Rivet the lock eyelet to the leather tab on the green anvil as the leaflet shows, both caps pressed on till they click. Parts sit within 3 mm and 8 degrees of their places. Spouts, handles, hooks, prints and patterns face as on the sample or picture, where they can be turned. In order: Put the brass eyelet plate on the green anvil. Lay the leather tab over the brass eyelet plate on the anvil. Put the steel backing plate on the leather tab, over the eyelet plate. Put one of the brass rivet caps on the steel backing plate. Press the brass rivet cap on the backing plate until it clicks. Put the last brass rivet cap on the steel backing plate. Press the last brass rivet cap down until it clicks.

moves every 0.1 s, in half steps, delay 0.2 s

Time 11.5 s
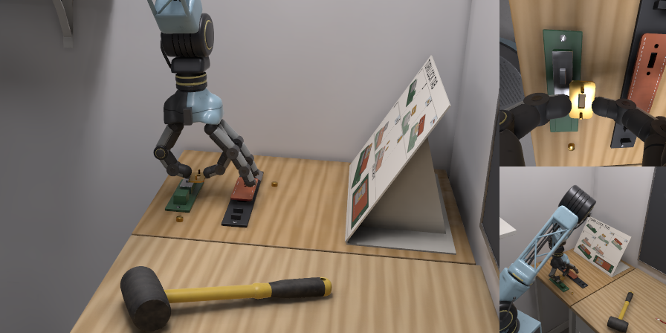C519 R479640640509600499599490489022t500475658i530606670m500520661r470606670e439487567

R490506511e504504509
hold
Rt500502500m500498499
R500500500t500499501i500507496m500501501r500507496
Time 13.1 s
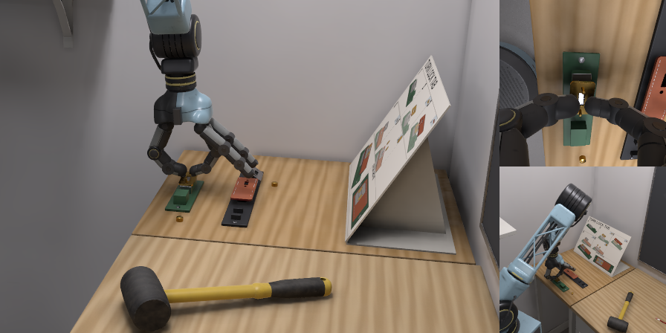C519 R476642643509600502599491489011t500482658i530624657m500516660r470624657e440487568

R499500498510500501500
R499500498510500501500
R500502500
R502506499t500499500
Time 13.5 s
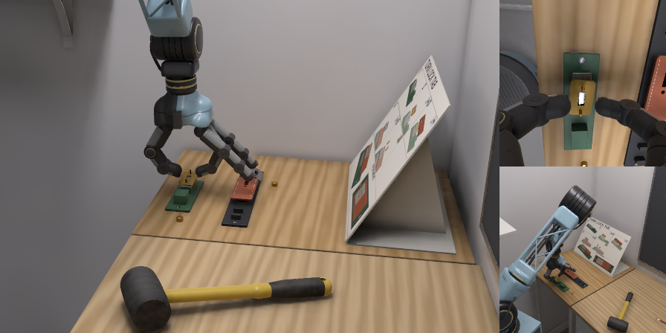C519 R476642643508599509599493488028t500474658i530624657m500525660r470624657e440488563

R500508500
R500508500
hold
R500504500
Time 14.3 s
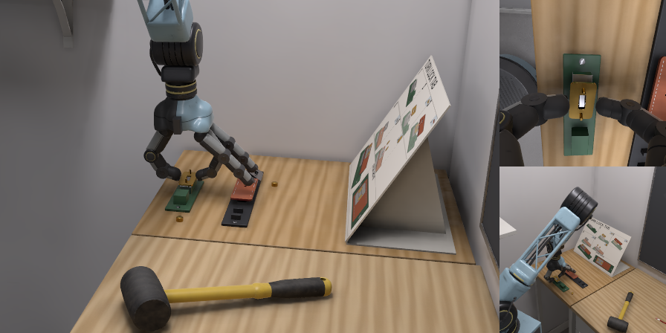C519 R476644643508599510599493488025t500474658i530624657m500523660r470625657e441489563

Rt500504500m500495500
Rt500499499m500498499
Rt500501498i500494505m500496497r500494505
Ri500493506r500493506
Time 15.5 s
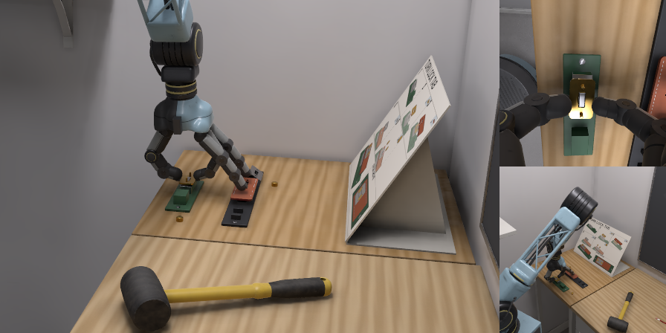C519 R476644643508599510599493488022t500475658i530614665m500521660r470614665e441489563

Rt500498500m500502500
Rt500495500i500504497m500506500r500504497
R500492500t500492500i500505495m500509500r500505495
R500480500t500492500i500506495m500509500r500506495
R517474496498500501500t500495500
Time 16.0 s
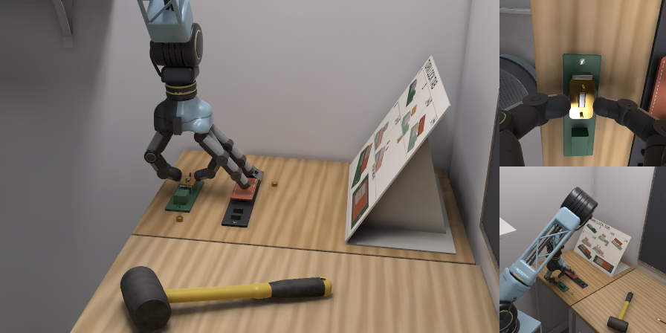C519 R476644643508599510599493488028t500473658i530619662m500524660r470619662e441489563

R543474493495500503500i500503497r500503497
R574484492492500505500
R594496491489500505500
R598508489489500505500e538550506
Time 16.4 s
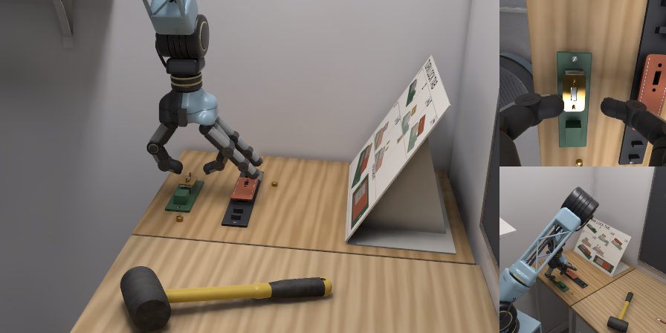C519 R485639642506600507599495488042t500466658i530623658m500531660r470623658e442491559

R588514488491498504500e536550512
R564518492494498502500e529540512
R538520496
R518516498499500498500
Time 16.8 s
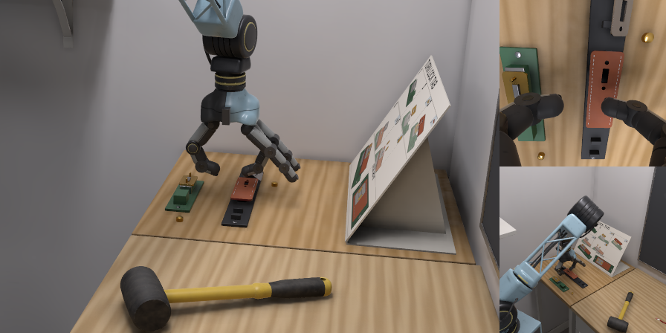C519 R501641640502600501599498489042t500466658i530624657m500531660r470624657e450502560

R506506498
hold
hold
hold
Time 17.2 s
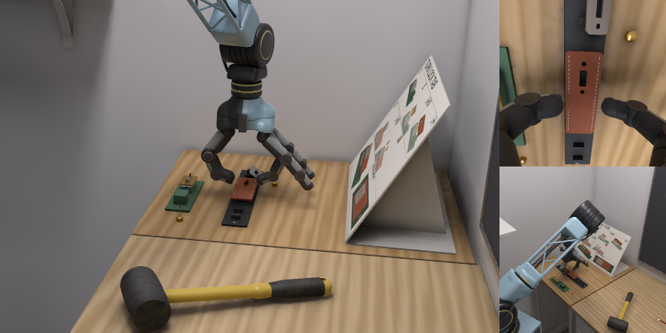C519 R505643639503600500599497489042t500466658i530624657m500531660r470624657e451504561

R500506500
R500510500
R501514502500502500500
R500514500
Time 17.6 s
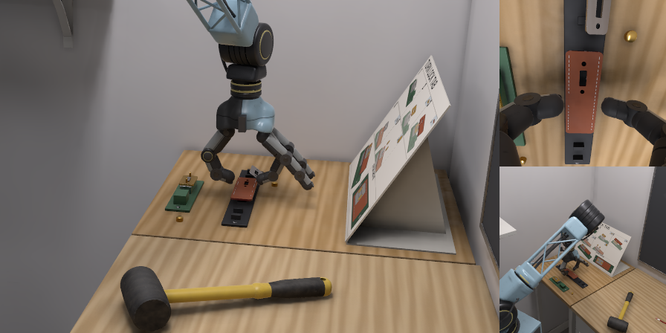C519 R505644639503600500599497489042t500466658i530624657m500531660r470624657e452505561

hold
R500502500
hold
Rt500506500m500496500
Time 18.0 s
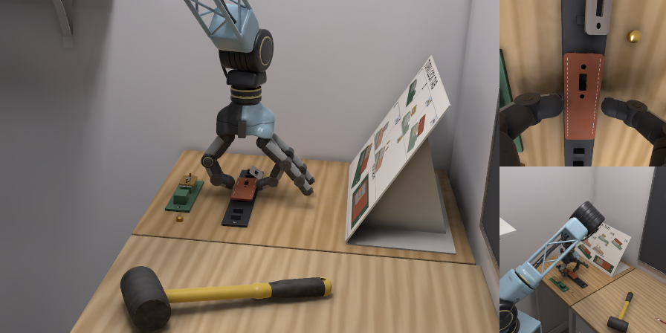C519 R505646639503600500599497488042t500466658i530624657m500531660r470624657e452506562

Rt500507500m500495500
Rm500495500
Rt500504500m500495500
Rt500499499m500498499
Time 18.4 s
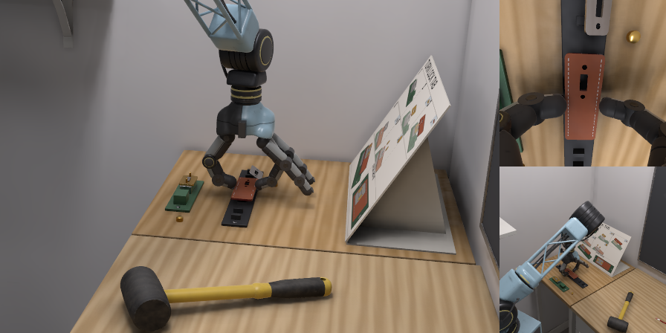C519 R505646639503600500599497488034t500471658i530624657m500528660r470624657e452506562

Rt500500499i500497503m500495498r500497503
Ri500495505r500495505
Rt500502499i500493506m500495498r500493506
Rt500503499i500492506r500492506
Ri500492506r500492506
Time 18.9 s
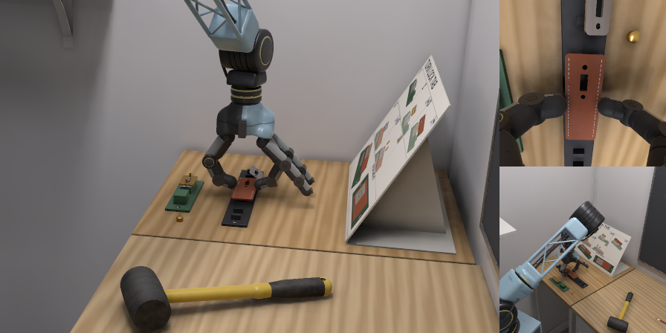C519 R505646639503600500599497488034t500470658i530620661m500527660r470620661e452506562

Ri500492506r500492506
R499494498i500492505r500492505
R497484499
R484474498i500496503r500496503
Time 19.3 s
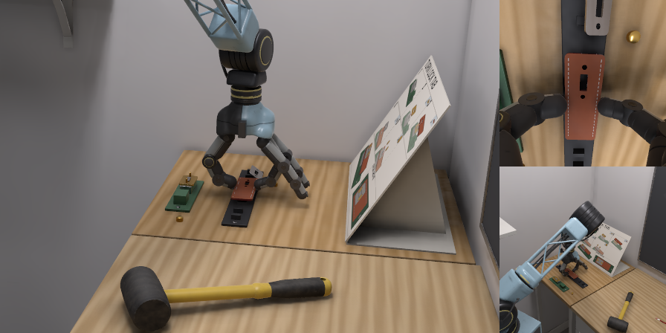C519 R505646639503600500599497488034t500470658i530611668m500527660r470611668e452505562

R461468495i500497502r500497502
R436470489
R415476486e460444493
R409486485e460448497
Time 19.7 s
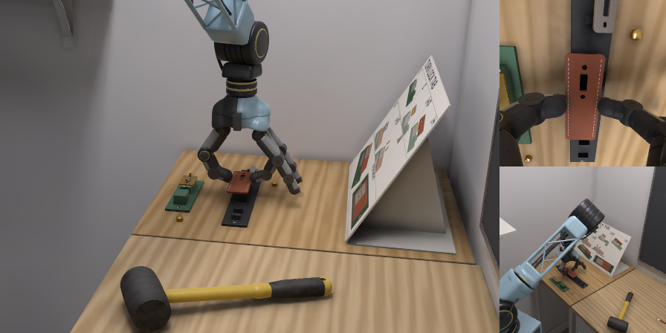C519 R499641639503600500599497488034t500470658i530606671m500527660r470606671e447498560

R416496485e467458500
R437504488
R460510493
R479510497499502503500
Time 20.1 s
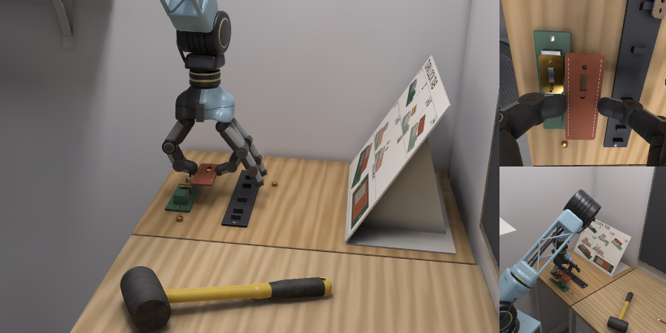C519 R481638635504600500599496488034t500470658i530605671m500527660r470605671e440489560

hold
hold
hold
R497500502
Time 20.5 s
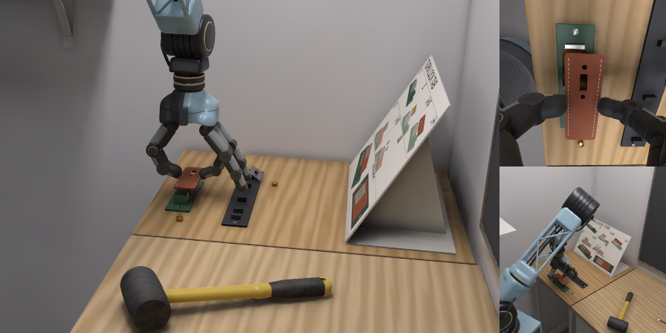C519 R478640635503600500599497487034t500470658i530605671m500527660r470605671e440489560

R493500504
R492500505
R493502507
R493502507
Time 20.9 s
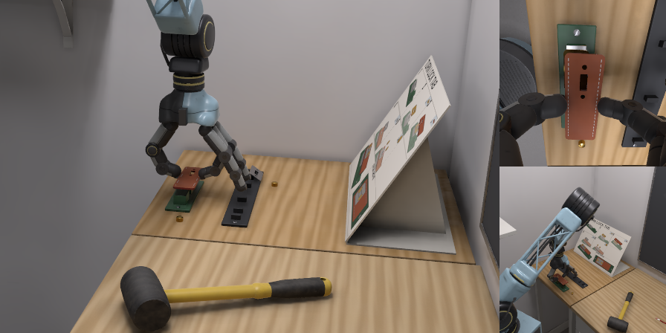C519 R477640636503600500599497487034t500470658i530605671m500527660r470605671e440489561

R493502507
R493502504
R497506502
R500510500
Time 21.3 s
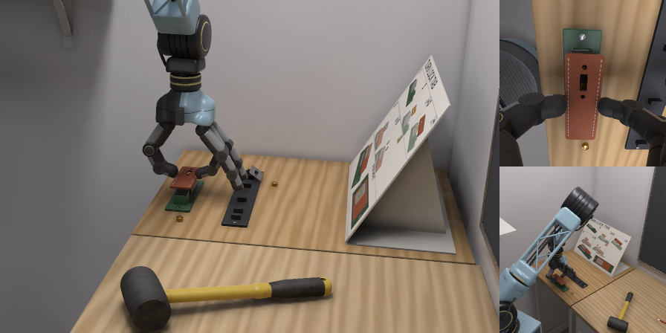C519 R475640637503600500599497488034t500470658i530605671m500527660r470605671e440488562

R500512500
R500512500
R500510500
R502508499
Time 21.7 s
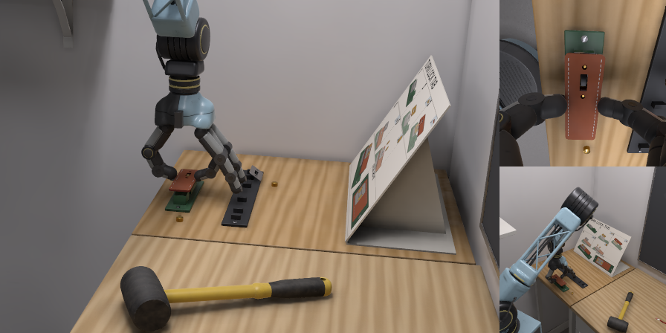C519 R475642637503600500599497487034t500470658i530605671m500527660r470605671e441490563

hold
hold
R499500498
hold
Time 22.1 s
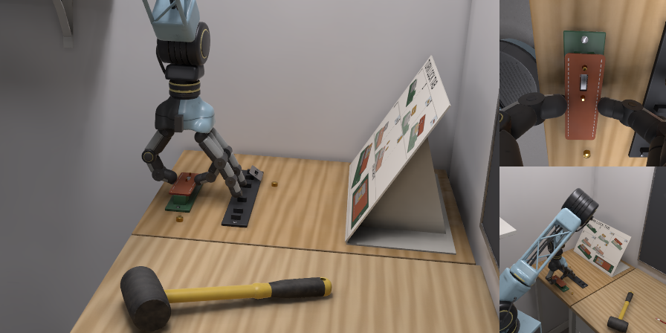C519 R475644637503600500599497487034t500470658i530605671m500527660r470605671e442491563

Rt500501499m500498499
R500498500t500499500m500499500
R500498500m500501500
Rt500499500
Rt500498500i500502499m500503500r500502499
Rt500495500i500511493m500506500r500511493
R500492500t500494501i500515490m500507501r500515490
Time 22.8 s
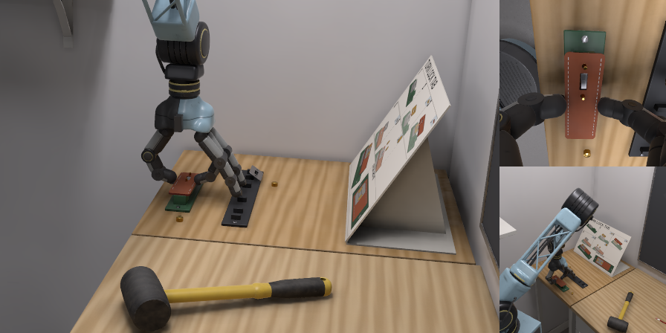C519 R475644637503600500599497487036t500469658i530605671m500528660r470605671e442490563

R500482500i500515489r500515489
R506474506500504500500i500510492r500510492
R519476514498510504500t500498500i500506495r500506495
R529482522494520506500
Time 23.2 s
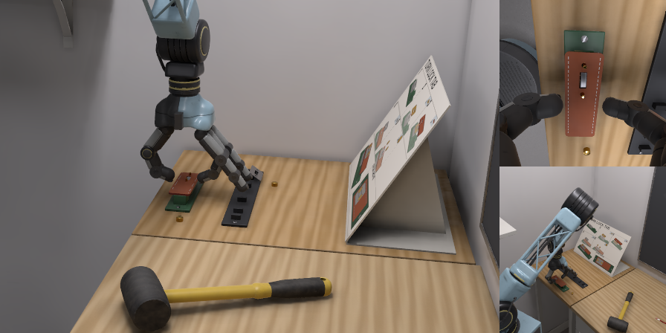C519 R475641637503600500599497487047t500464659i530620661m500534661r470620661e440489562

R531492525492528510500i500502498r500502498
R530496524492532510500
R529498522492532510500
R526498519492534510500i500503497r500503497
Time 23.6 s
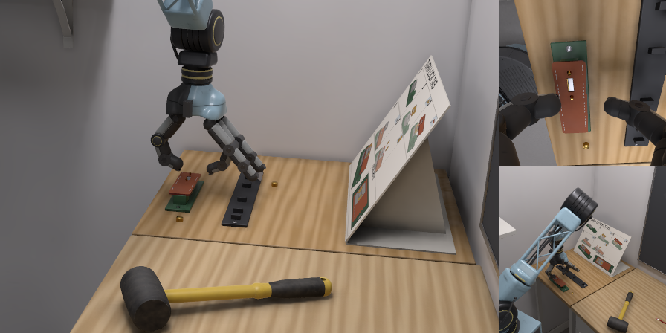C519 R481638641497600496596502471048t500463659i530624658m500535661r470624658e444493566

R525498520490534511500e519522536
R525500517489534509500
R524500518491532508500
R523502516492532510500
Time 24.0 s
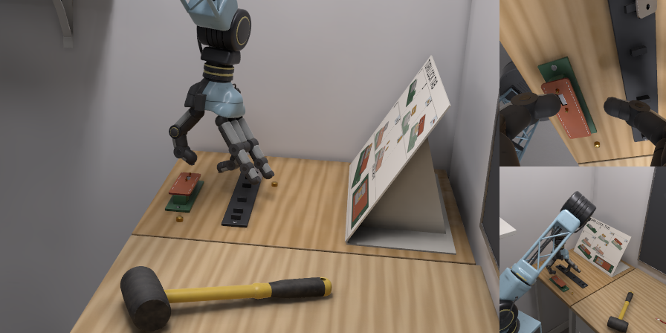C519 R486638645487599491586506449049t500463659i530622659m500535661r470622659e448498573

R524502515492532510500
R525502517490534511500
R523502516490534511500
R523502516492532510500
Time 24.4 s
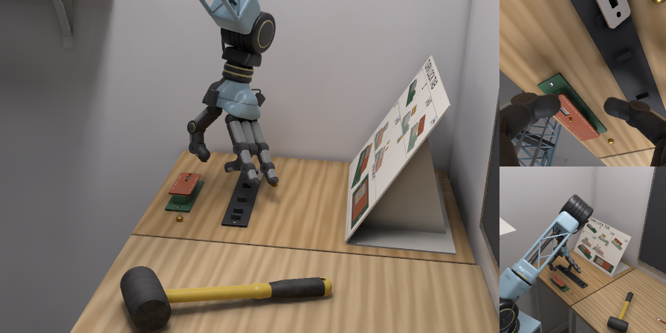C519 R491638649478597489570508429049t500463659i530622659m500535661r470623659e453505578

R523502516492532510500
R523502516492534510500e523544509
R523502516492534510500e526554500
R523502514492532510500e527560494
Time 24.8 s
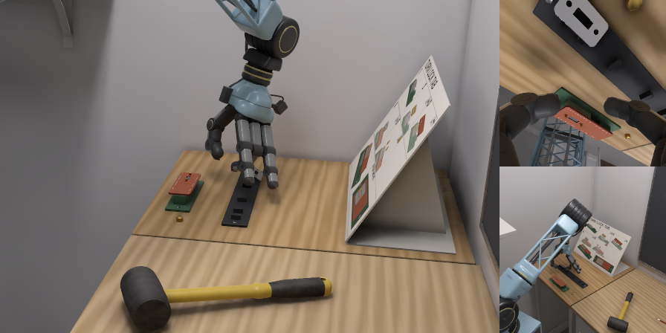C519 R496638652467594490550508414049t500463659i530622659m500535661r470623659e457512582

R524502515490532511500e526562495
R525504517490534511500e525562498
R525506517492534510500e522562497
R525506517492534510500e521564499
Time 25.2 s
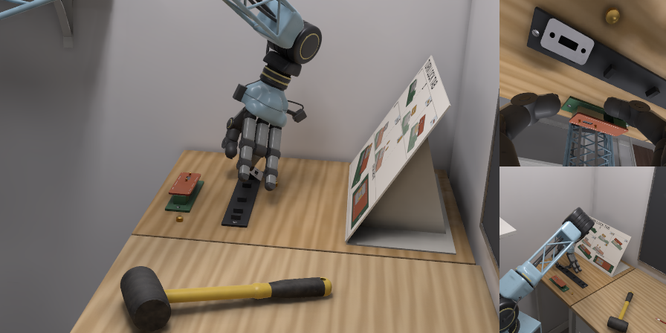C519 R501639656457590493524504403049t500463659i530623659m500535661r470623659e462525581

R526506519492532510500e520566501
R529508519492532510500e518566505
R530510521492530510500e513564513
R528512520494522506500e508546523
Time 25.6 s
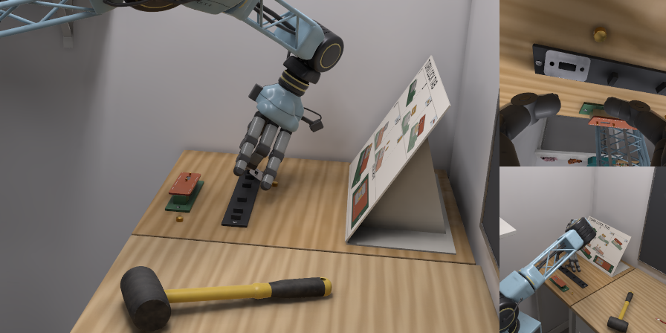C519 R507640660449586499500498400049t500463659i530623659m500535661r470623659e466538582

R522514519498510504500
R514512515
hold
hold
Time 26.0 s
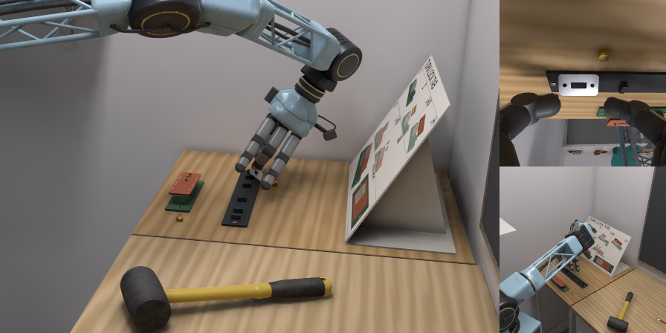C519 R511642664446584502489495401049t500463659i530623659m500535661r470623659e468547587

R499498498
hold
R500502500
R496506498
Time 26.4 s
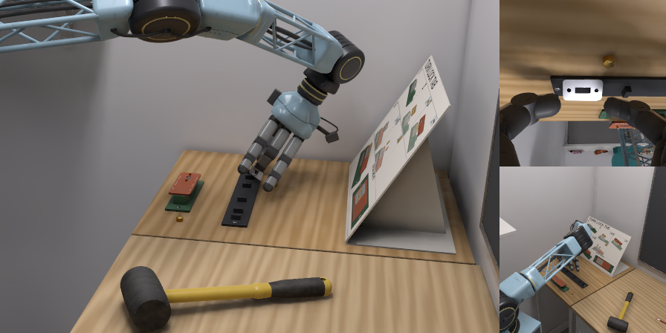C519 R512643664446584502490496401049t500463659i530623659m500535661r470623659e468547587

R493510497
R493514497
R493514500
R493512500
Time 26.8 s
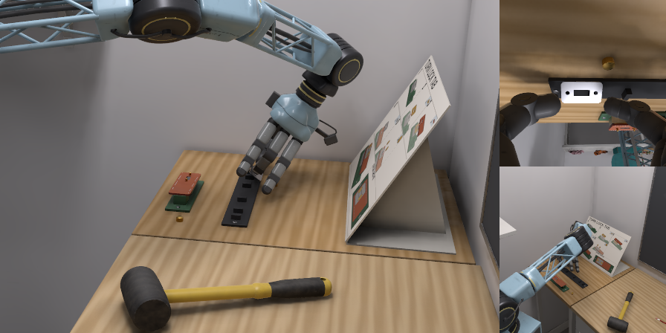C519 R511645664446584502490496401049t500463659i530623659m500535661r470623659e468548587

R493508500
R497504499
hold
Rt500502499i500502498m500499499r500502498
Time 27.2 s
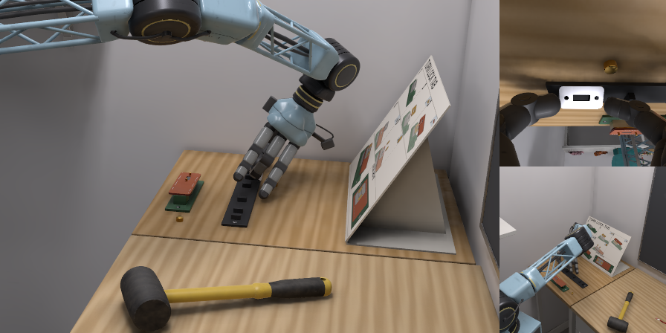C519 R509647664446584502490496401049t500463659i530623659m500535661r470623659e468548586

Rt500505499m500496499
hold
Rm500496500
Rt500503500m500495500
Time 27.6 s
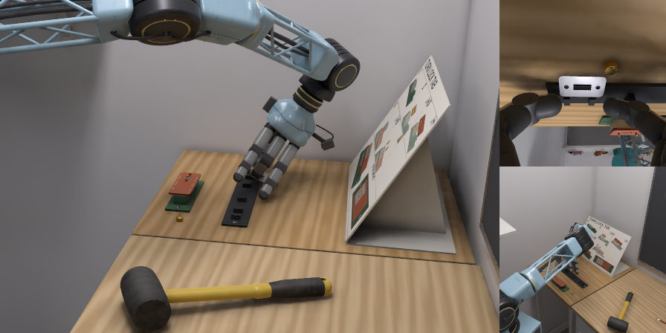C519 R509647664446584502490496401042t500466658i530622660m500532660r470622660e468548586

Rt500506500m500495500
Rm500495500
Rt500500499m500495500
Rt500499500m500495500
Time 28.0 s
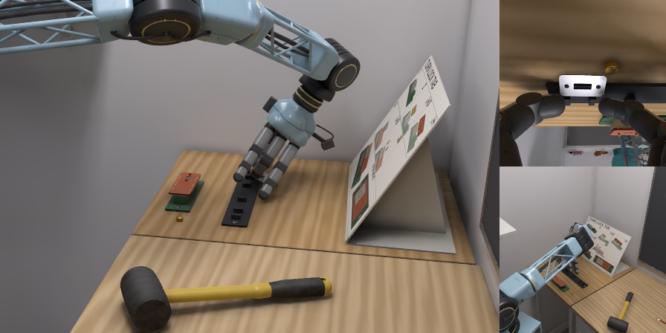C519 R510646664446584502490496401035t500469658i530621660m500527660r470622660e468548586

Rm500495500
R499500498m500495500
Rm500495500
Rt500500499m500495500
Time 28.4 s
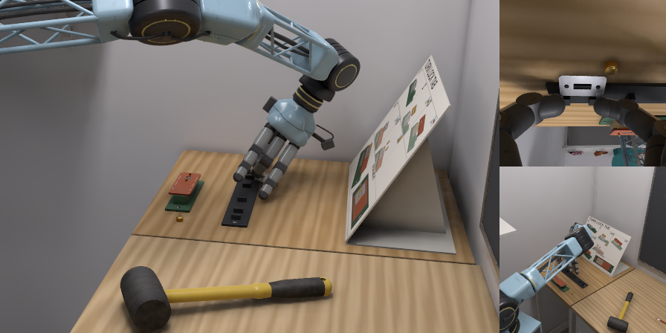C519 R509647664446584502490496401030t500468659i530621660m500521660r470622660e468548586

Rm500495500
Rm500495500
Rm500495500
Rm500495500
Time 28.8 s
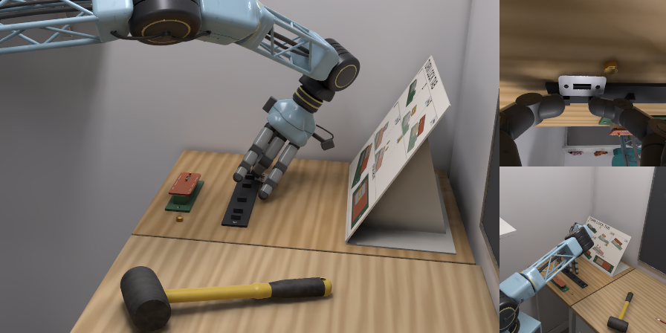C519 R509647664446584502490496401024t500468658i530621660m500515660r470622660e468548586

Rm500495500
Rm500495500
Rt500505500m500499499
Rt500507499i500501499m500497498r500501499
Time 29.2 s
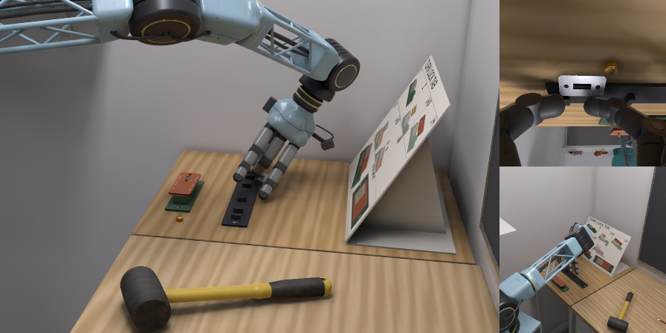C519 R509647664446584502490496401019t500468658i530621660m500510660r470622660e468548586

Rt500494502i500503497m500498500r500503497
Rt500495501i500502498m500497499r500502498
Rt500495501i500499500m500497499r500499500
Rt500504498i500497502m500495499r500497503
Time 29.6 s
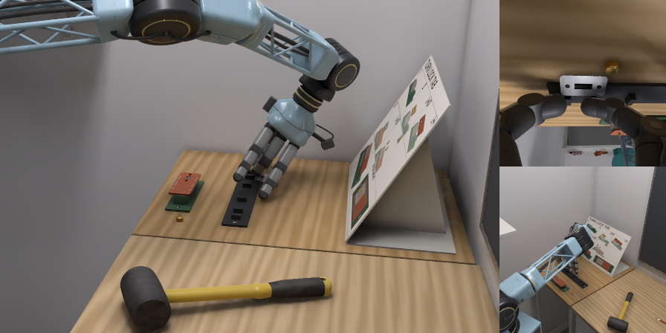C519 R509647664446584502490496401018t500466659i530620661m500507659r470620661e468548586

Ri500496503m500496499r500496503
Rt500497499i500508493m500501501r500508493
Rt500498500
Rt500495502m500501500r500506495
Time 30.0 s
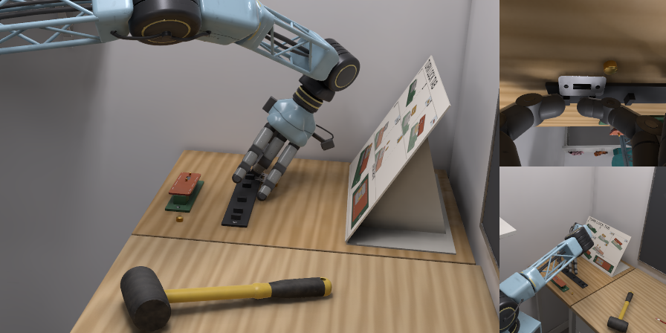C519 R509647664446584502490496401014t500467658i530616665m500504659r470619662e468548586

Rt500499502i500503498m500498499r500497502
Ri500498502r500493506
Ri500496503r500492506
Rt500500498i500505495m500503502r500505496
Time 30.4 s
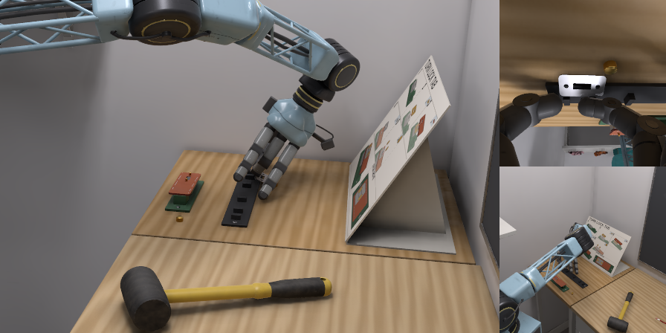C519 R509647664446584502490496401016t500465660i530619662m500504658r470619662e468548586

Rt500502498
Ri500507494
hold
hold
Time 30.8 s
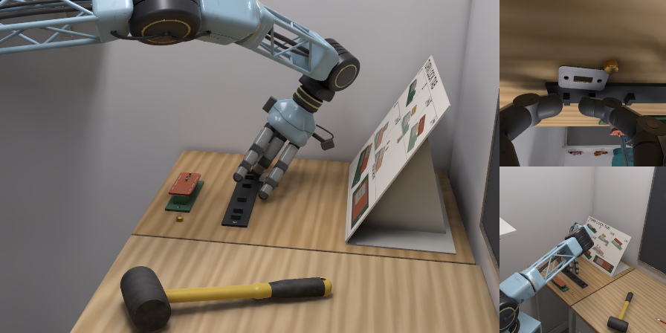C519 R509647664446584502490496401017t500466658i530624658m500506660r470624658e468548586

hold
Rt500497502i500499501m500498499
Rt500498502i500495504m500496498r500497503
Ri500493506r500494505
Ri500493506r500492507
Rt500499499i500504497m500503501r500503497
Rt500502498
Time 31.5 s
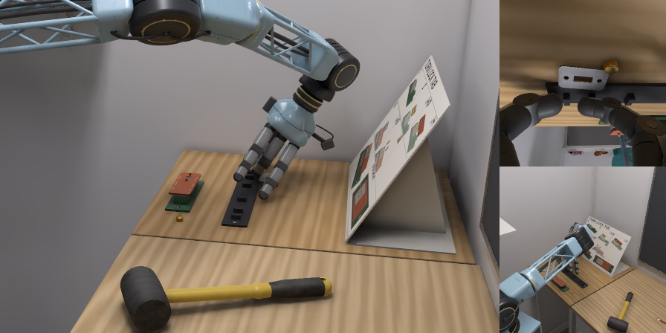C519 R509647664446584502490496401016t500464660i530620661m500503659r470621661e468548586

Rr500505495
hold
hold
hold
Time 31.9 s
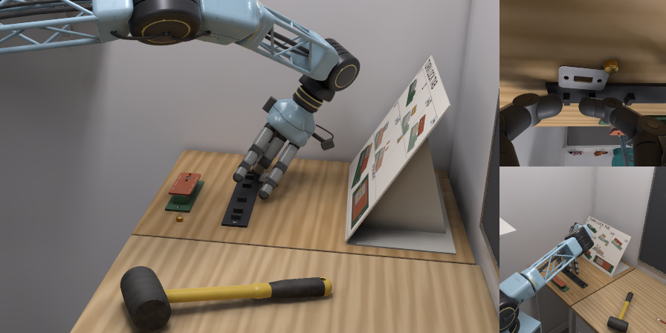C519 R509647664446584502490496401017t500466658i530623658m500506660r470620661e468548586

Rt500497502
Rt500498502i500499500m500497499r500503497
Rt500499502i500496503r500499500
Ri500494505r500498502
Rt500501500i500496503m500498499r500498502
Rt500501499i500499501
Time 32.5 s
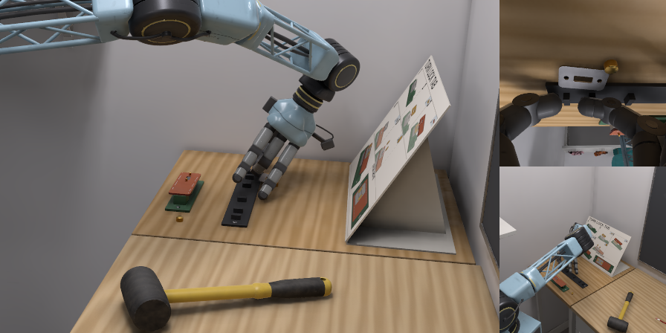C519 R509647664446584502490496401016t500464660i530616664m500504659r470615665e468548586

Rr500499500
Ri500501499r500499501
Rr500498501
Rr500496503
